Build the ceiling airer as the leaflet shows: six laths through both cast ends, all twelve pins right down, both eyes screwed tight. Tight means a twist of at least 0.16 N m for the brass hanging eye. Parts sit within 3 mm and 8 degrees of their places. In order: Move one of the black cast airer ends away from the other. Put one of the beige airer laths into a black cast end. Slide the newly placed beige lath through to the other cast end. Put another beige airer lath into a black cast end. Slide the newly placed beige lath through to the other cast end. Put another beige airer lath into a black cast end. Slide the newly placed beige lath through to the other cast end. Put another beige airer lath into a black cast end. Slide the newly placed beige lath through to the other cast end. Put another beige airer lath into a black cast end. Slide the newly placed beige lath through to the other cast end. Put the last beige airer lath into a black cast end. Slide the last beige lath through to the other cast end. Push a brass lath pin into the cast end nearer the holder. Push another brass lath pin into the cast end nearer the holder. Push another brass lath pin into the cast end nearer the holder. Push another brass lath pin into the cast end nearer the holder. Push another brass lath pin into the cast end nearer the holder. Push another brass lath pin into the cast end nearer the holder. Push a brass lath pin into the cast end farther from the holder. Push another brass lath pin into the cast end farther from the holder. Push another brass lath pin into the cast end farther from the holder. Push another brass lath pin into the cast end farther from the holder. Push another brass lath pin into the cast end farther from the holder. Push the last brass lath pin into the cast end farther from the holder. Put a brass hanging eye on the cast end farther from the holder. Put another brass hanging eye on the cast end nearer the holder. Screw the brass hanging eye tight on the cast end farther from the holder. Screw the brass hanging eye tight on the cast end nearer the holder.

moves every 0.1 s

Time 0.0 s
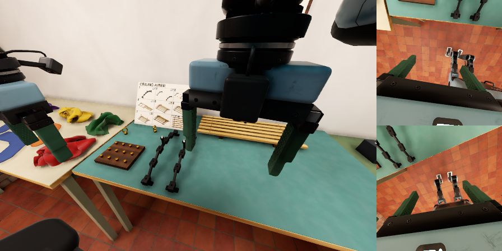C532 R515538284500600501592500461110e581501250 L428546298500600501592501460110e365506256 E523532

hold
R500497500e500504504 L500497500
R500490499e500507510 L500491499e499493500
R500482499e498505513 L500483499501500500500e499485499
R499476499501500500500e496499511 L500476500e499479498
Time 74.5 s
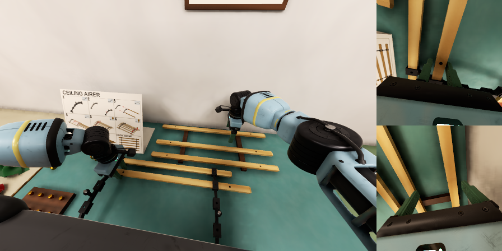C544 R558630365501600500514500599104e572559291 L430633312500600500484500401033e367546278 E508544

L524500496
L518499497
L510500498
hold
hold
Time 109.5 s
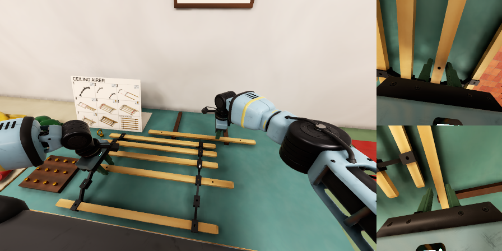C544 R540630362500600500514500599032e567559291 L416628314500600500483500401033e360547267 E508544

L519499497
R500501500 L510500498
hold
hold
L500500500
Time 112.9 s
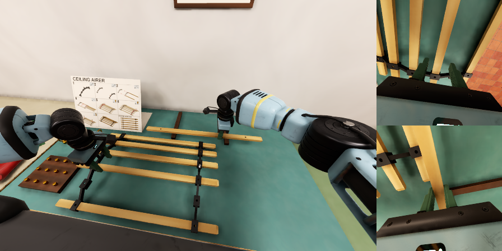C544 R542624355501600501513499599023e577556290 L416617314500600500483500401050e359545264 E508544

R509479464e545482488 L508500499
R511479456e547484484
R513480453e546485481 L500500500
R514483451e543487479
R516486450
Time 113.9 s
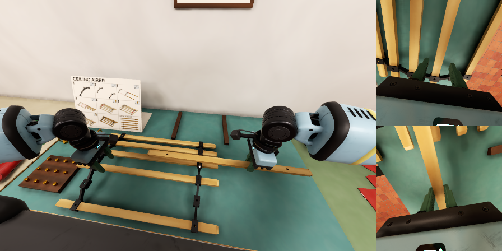C544 R558611304500600501514499599023e620544266 L418617314500600500483500401050e360545265 E508544

R520497450e527498466
R521497450e526500463 L502500499
R525500453e526502458 L510497495
R531503457e526504451 L519494491
R538507464499500500500e525505444 L530490487500499500500e509492516
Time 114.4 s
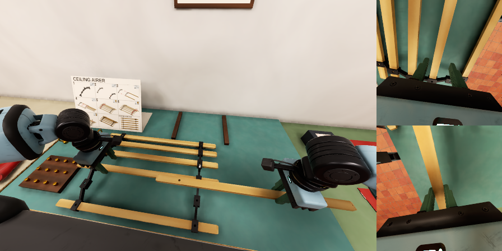C544 R571611279500600501514499599023e635545243 L424615311500600500484501401050e361544267 E508544

R543511472 L538488483e513488522
R547513481 L543486481e517488526
R549516487 L544487479499500500500
R550516491500501500500 L545486480
R549518491 L544488480499499500500
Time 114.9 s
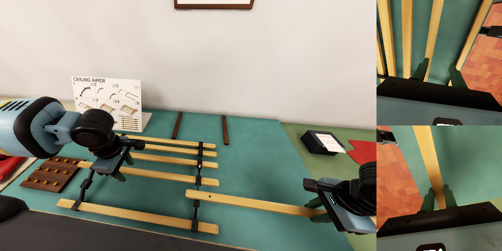C544 R597619270500600500515500599023e643548213 L447608301500600501485501401050e371538282 E508544

R547517491 L545486480e536486534
R542519492 L545486479e541483533
R532522493 L542486481
R522522495 L538488483
R504516497 L530491486499499500500
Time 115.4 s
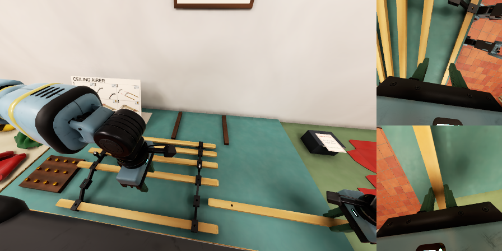C544 R614630265500600499515501599023e642549199 L469601290500600501486501401050e391531298 E508544

R490507500 L522493490
R489502501 L511497495
hold
L500500500
hold
hold
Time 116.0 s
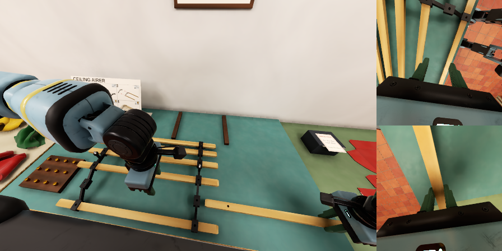C544 R611631266500600500515500599023e642550201 L473600288500600500486500401050e398529301 E508544

hold
R496499501
R492500502
R490500502
R492500501
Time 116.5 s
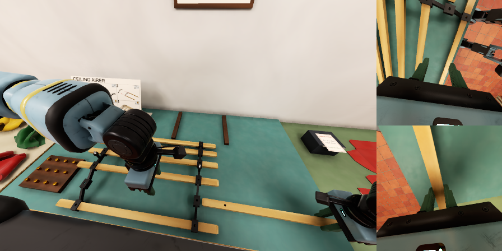C544 R608631266500600500515500599023e642550203 L473600288500600500486500401050e398529301 E508544

R493500501
R494500501
R495499501
R496500500
R495500500
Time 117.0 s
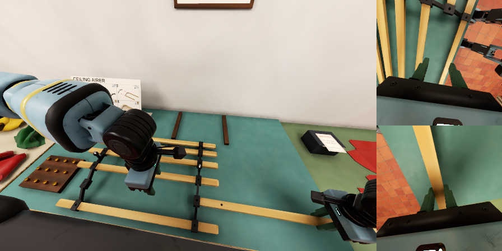C544 R605631267500600500515500599023e642550205 L473600288500600500486500401050e398529301 E508544

R494500501
R496500501
R498500500
hold
hold
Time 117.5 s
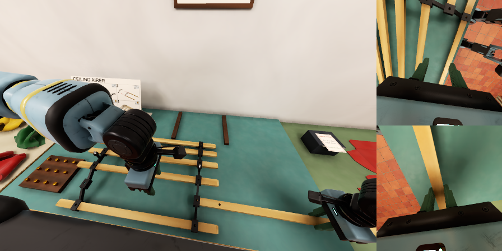C544 R604631267500600500515500599023e643550207 L473600288500600500486500401050e398529301 E508544

R489500502 L500500500500500500486
R476500504
R464500506
R457500507e496502542
R452501508e492502551
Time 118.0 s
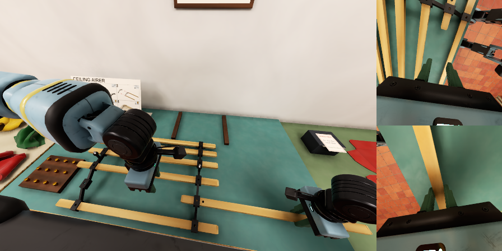C544 R587631270500600500515500599023e642551220 L473600288500600500486500401036e398529301 E508544

R452500508e488504552 L498501500
R451501507e484508552 L492506501
R451501507e479508553 L485513502
R450501508e474508554 L477520503
R450500508e469509552 L470525504
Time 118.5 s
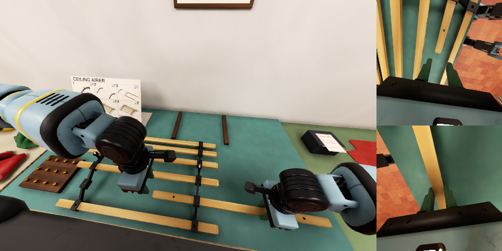C544 R560632275500600500515500599023e632555249 L466606289500600500486500401036e392533298 E508544

R451501508e466510548 L467528505
R451501508e462509545 L466529505
R453501507 L467528504501501500500
R456500507500499500500 L470525505
R465500506 L476520503
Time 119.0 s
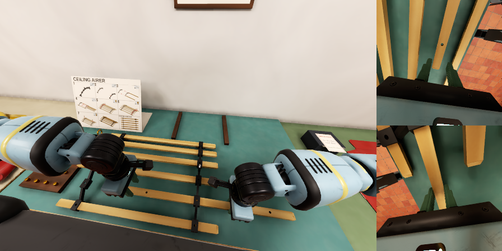C544 R536632279500600500514500599023e612560273 L449621292500600500485500401036e376543287 E508544

R475501504 L484513503
R487501502 L492507502
hold
hold
R500500500500500500500
L500501500
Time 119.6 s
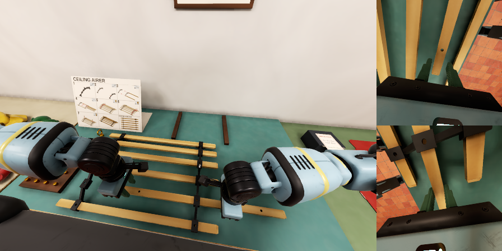C544 R531632280499600500514500599023e606562277 L445624293500600500485501401036e372545283 E508544

L501509500500501500500e503500504
L501517500
L501519501500501500500
L500517500
L500510500
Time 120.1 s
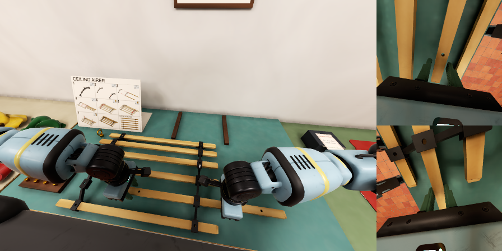C544 R531632280499600500514500599023e606562277 L446632293500600500484500401036e374547285 E508544

hold
L500500500
hold
R500500500500500500510 L500500500500500500464
R500500500500500500509
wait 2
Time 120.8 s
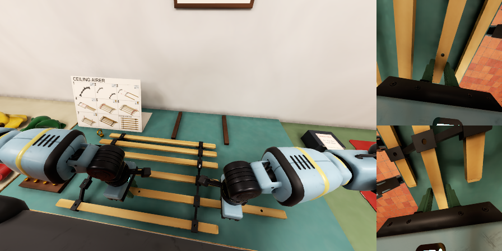C544 R531632280499600500514500599032e606562277 L446632293500600500484500401023e374548286 E508544

hold
hold
R500490500 L490500501
R502478501 L479500503
R506469505e507477499 L470500504
R512466510 L466500504
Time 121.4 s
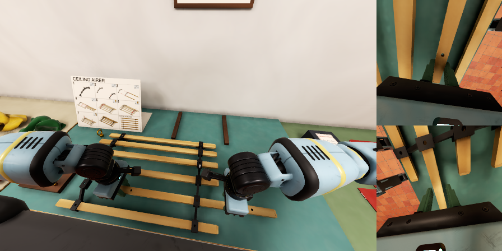C544 R533622281499600500514500599032e607556277 L436632294500600500483500401023e368547278 E508544

R522471519 L466500504
R532477527 L466499505
R536481530 L469499505
R535483530 L472500504
R533484529 L475500504
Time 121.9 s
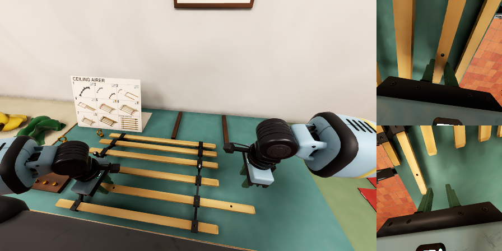C544 R550610296499600500514500599032e619547267 L419632297500600500483500401023e358548260 E508544

R530485526 L479500503
R524488520 L489500502
R517491514e506492493 L496500501
R509496508
hold
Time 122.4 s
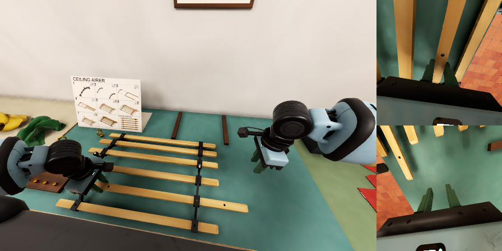C544 R559606304500600500514500599032e623544262 L415632297500600500483500401023e356549255 E508544

hold
hold
L498500500
L495501500
L492501501
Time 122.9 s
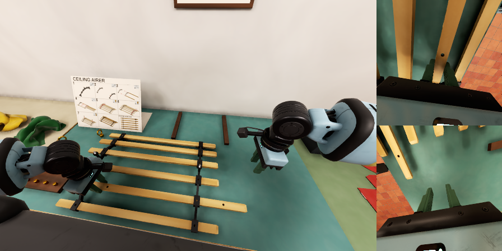C544 R559606304500600500514500599032e623544262 L413632297500600500483500401023e355549254 E508544

L490501501500500500500
L488500502
L486500502
L483500502
L483500502
